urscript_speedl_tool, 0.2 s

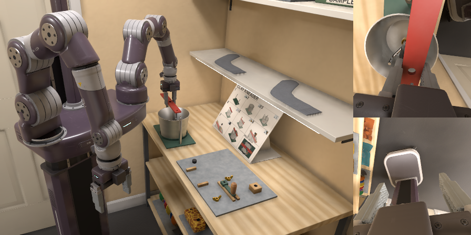R -182 622 689, 0 100 0, -63 0 -78, 94. L -29 665 1488, 0 100 -1, -94 0 -33, 34. Base. Camera 882, 0 45 89, 100 -1 0

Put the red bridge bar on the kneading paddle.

speedl(in_tool([0.000, -0.002, 0.000, 0.00, 0.00, 0.00]), a=5) # right
rq_move(0) # right
speedl(in_tool([-0.030, -0.082, 0.018, -0.02, -0.04, 0.00]), a=5) # left
rq_move(255) # left
set_base([0.000, 0.000, 0.00])
